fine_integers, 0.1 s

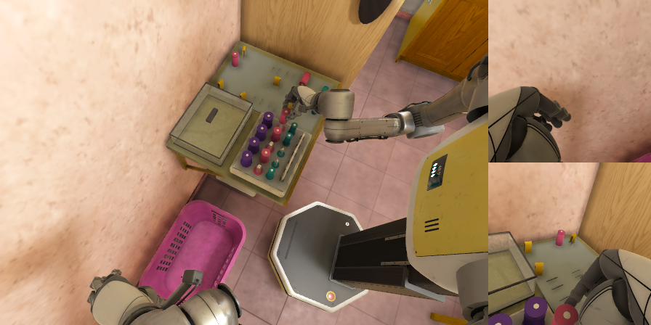R 444 -287 170, 30 17 -94, 50 -87 0, 14, tips 15 28 134, 16 69 135, 7 48 68, -11 47 60. L 579 345 380, 0 0 -100, -100 0 0, 104, tips 9 10 133, 25 -112 135, 6 -113 135, -11 -113 131. Base. Camera 426 245 950, 10 -36 -93, -93 -35 3
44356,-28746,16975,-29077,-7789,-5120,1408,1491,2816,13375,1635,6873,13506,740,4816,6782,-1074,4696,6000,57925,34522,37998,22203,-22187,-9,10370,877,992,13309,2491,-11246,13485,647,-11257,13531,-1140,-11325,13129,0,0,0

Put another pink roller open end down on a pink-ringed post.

44467,-28894,16522,-29013,-7757,-5178,0,1494,4132,13071,1826,5554,13118,736,4768,6826,-1072,4631,6012,57945,34506,37994,22212,-22194,-8,10370,877,992,13309,2491,-11246,13485,648,-11257,13531,-1140,-11325,13129,5,6,1
